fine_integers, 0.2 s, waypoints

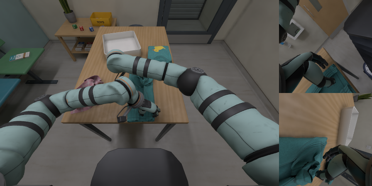R 568 -3 877, 0 -74 -67, 91 28 -31, 39, tips 13 14 105, 18 65 105, 4 66 105. L 327 -38 867, 0 1 -100, 0 100 1, 39, tips 13 -14 104, 18 -65 105, 3 -66 105. Base. Head 0 48. Camera 156 1 1318, 54 0 -84, 0 -100 0
56836,-323,87666,13687,21289,-9445,3900,1270,1370,10459,1798,6507,10494,369,6552,10517,32687,-3827,86701,40,31395,83,3890,1259,-1387,10438,1796,-6514,10531,326,-6559,10528,0,0,0,14,8362

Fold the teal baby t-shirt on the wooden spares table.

56779,400,88656,13848,21552,-9130,4017,1282,1281,10458,1795,6557,10490,372,6604,10512,32689,-3258,88165,48,31414,111,4008,1270,-1297,10436,1792,-6564,10527,330,-6613,10522,-2,-1,0,22,8362
